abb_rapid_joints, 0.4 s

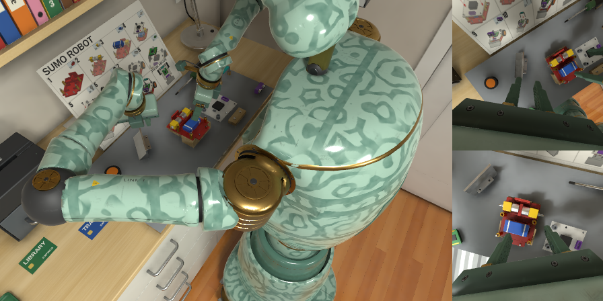R joints 104 29 -111 122 -135 77 51, 427 -67 105, 26 13 -96, 46 -89 0, 66. L joints 106 42 -101 116 -119 77 10, 482 113 176, 23 -24 -94, -70 -71 1, 26. Torso joints 302. Base. Camera -42 491 897, 31 -49 -82, -84 -55 1
T_ROB_R: MoveAbsJ [103.9,28.8,-111.3,122.2,-135.3,77.5,50.7], vmax, fine, tool0;
T_ROB_R: g_MoveTo 66.1;
T_ROB_L: MoveAbsJ [106.4,41.7,-101.0,116.0,-118.9,77.0,10.1], vmax, fine, tool0;
T_ROB_L: g_MoveTo 26.0;
Set_torso [302.4];
Set_base [0.0,0.0,0.0];

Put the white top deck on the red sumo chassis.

T_ROB_R: MoveAbsJ [105.7,37.6,-113.7,123.9,-128.0,68.5,28.8], vmax, fine, tool0;
T_ROB_L: MoveAbsJ [106.5,41.6,-101.0,116.0,-118.8,77.1,10.1], vmax, fine, tool0;
Set_base [-0.1,0.0,0.0];
